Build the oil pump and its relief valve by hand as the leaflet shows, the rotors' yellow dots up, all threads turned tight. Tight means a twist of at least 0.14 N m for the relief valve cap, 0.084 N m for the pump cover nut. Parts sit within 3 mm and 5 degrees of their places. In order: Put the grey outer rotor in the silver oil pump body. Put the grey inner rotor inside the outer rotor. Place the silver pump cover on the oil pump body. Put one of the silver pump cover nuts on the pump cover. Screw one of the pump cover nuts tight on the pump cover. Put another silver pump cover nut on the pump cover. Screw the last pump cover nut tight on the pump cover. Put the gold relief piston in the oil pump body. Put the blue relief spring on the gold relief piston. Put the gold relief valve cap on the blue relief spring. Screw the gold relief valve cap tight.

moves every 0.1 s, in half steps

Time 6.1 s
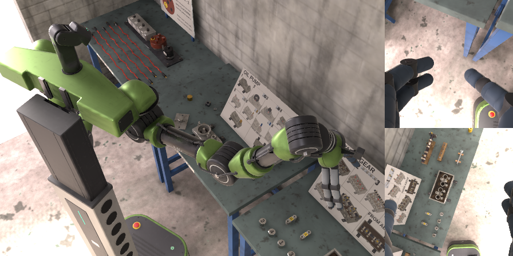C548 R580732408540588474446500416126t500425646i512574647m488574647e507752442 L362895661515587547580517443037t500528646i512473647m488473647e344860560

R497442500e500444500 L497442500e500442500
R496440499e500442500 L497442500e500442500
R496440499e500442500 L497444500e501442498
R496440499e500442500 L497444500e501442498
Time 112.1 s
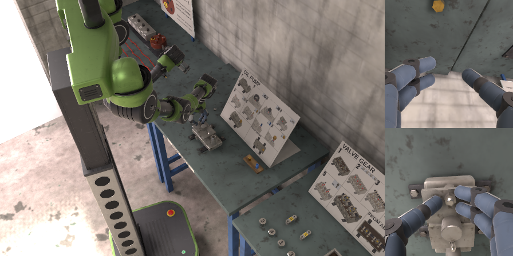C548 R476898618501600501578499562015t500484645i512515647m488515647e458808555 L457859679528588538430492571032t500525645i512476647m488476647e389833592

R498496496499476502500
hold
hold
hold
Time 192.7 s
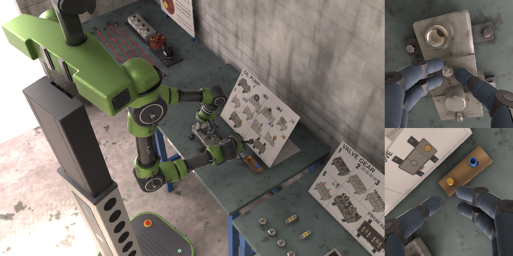C548 R529890561537589527498530405019t500481646i512517647m488517647e431834491 L488898600506600502404506474014t500516646i512485646m488485647e423809585

hold
L497500497t500497500i500502500m500503500
L495500496500502500500t500495500i500505500m500505500
L497500495500504500500t500495500m500505500
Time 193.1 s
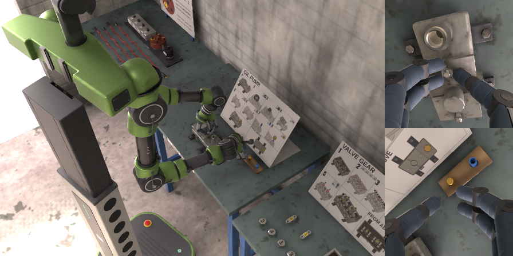C548 R529890561537589527498530405019t500481646i512517647m488517647e431834491 L487898600506600502404506474008t500513646i512487647m488488647e423809585

L495500496500510500500t500495500i500505500m500505500
L497500497502544501500t500499500i500505500m500501500
L497500500503582503500i500505500
L499500502503614505500i500505500m500500499
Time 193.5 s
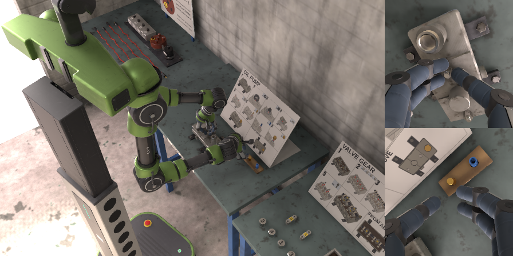C548 R529890561537589527498530405019t500481646i512517647m488517647e431834491 L488898600506600501400506499005t500512646i512492647m488488647e423809584

L499500502502630510500t500495498i500501499m500504498
L500500503502638510500t500492497i500501499m500507498
L500500503503640508500t500489495i500504497m500509497
L500500503503640505500t500489496m500507498
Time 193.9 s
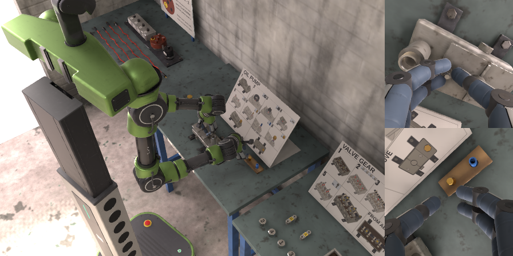C548 R529890561537589527498530405019t500481646i512517647m488517647e431834491 L487898600501600499424502566002t500511645i512495645m488490647e421812579

L502500501503640503500
L503500503503640500500
L503502500503642500500t500494498i500498501m500505498
L503502497501642498500
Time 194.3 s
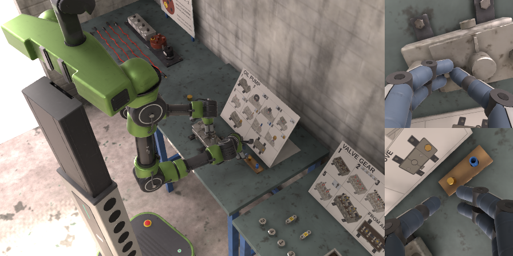C548 R529890561537589527498530405019t500481646i512517647m488517647e431834491 L488898601500600499489501599000t500510645i512496644m488491646e408821576

L503500497501634498500
L500500497501598498500m500502499
L500500497503558497500m500503499
hold
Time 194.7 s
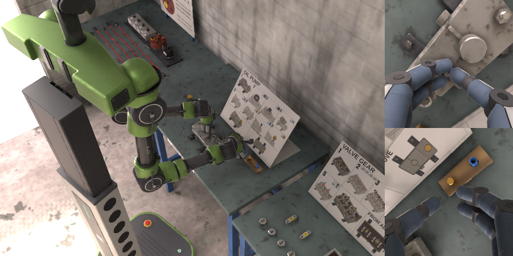C548 R529890561537589527498530405019t500481646i512517647m488517647e431834491 L488898601499600500538500592000t500510645i512495645m488492646e398827575

hold
hold
hold
L498494496t500495498
L498486496500490500500t500498499i500497501m500500499
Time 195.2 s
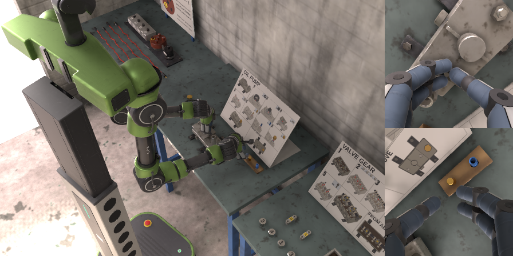C548 R529890561537589527498530405019t500481646i512517647m488517647e431834491 L488898601500600500540500591000t500509645i512495645m488492646e396827575

L498484496500452500500t500503500i500493501m500496500
L497486497500410500500t500507501i500491502m500492501
L496490499500378500500t500508501
L494494500500362500500
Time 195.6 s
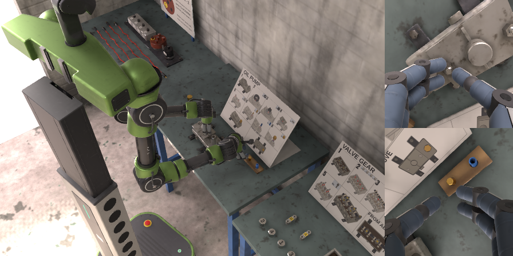C548 R529890561537589527498530405019t500481646i512517647m488517647e431834491 L488896600500600499505501600009t500514645i512487647m488487646e402824575

L494496500500356500500t500502500i500498500
L494496500502352501500
L494494500502352501500
L494494500500352500500
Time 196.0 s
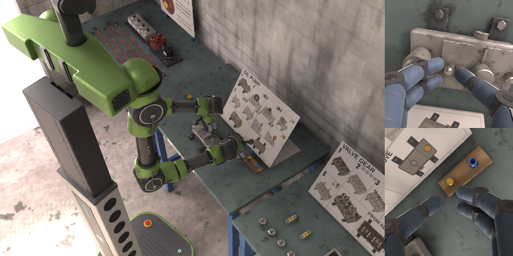C548 R529890561537589527498530405019t500481646i512517647m488517647e431834491 L488896600501600499433501574013t500516645i512486647m488485646e417815577

L491496498496356483500
L488498498496360465500
L488504498496370473500
L493510499493378496500
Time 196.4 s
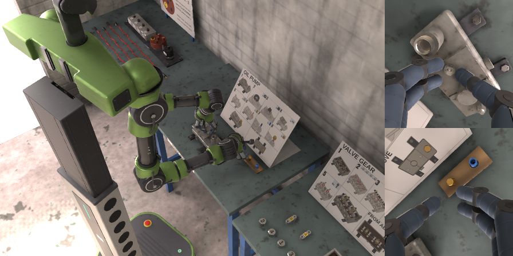C548 R529890561537589527498530405019t500481646i512517647m488517647e431834491 L488896600513599502401513508013t500516645i512485647m488485646e415816581

L498514499486382517500
L503512500485376521500
L503504500487366518500
L501490498491358513500
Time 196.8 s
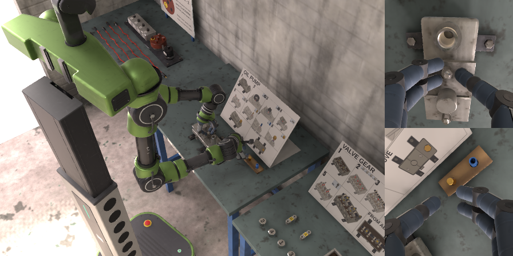C548 R529891561537589527498530405019t500481646i512517647m488517647e431834491 L488898600504600502417504444013t500516645i512485647m488485646e423809588

L497478497494354508500
L495478496495354503500
L493484496497352500500
L497492497497352500500
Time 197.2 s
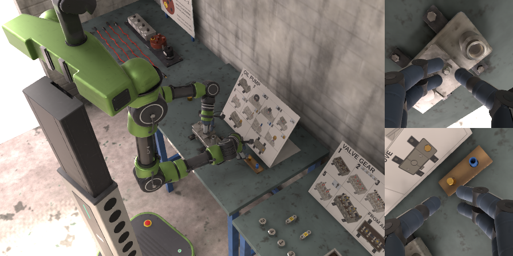C548 R529890561537589527498530405019t500481646i512517647m488517647e431834491 L488896600500600501481501402013t500516645i512485647m488485646e413816589

L500496497497352500500
L500498497497352497500
L498498499498352499500
L498498499500352497500
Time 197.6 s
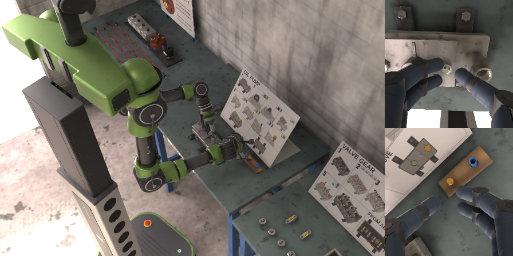C548 R529890561537589527498530405019t500481646i512517647m488517647e431834491 L489896600499600501557501418013t500516645i512485647m488485646e399825585

L498496499500352497500
L498496499500356497500
L500498500500366494500
L503506500500400494500
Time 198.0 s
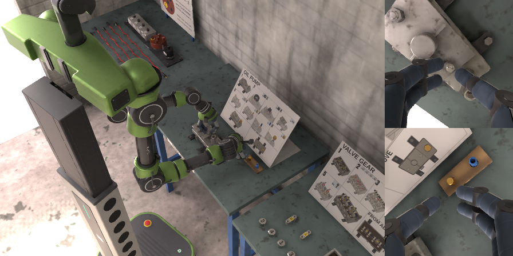C548 R529890561537589527498530405019t500481646i512517647m488517647e431834491 L488896600498600500598502482013t500516645i512485647m488485646e389829579

L503516500
L501516498500474497500
L498512499
hold
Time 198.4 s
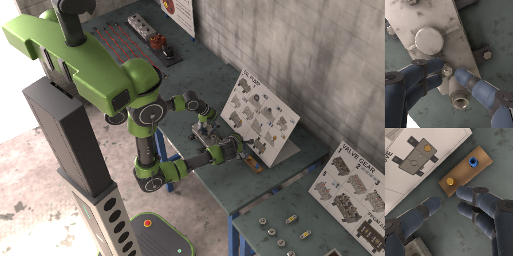C548 R529890561537589527498530405019t500481646i512517647m488517647e431834491 L489898600500600500600500507013t500516645i512485647m488485646e388830578

hold
hold
hold
L499500502t500495500i500505500m500505500
L499502504500502500500
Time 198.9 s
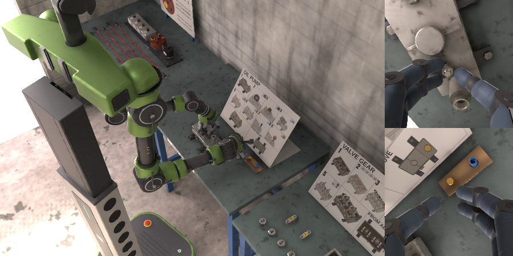C548 R529890561537589527498530405019t500481646i512517647m488517647e431834491 L489898600500600500600500508010t500514645i512487647m488487647e388830578

Li500505500
L499500504500504500500i500505500m500505500
L498500506t500501500i500501500m500505500
L496500507500504500500m500505500
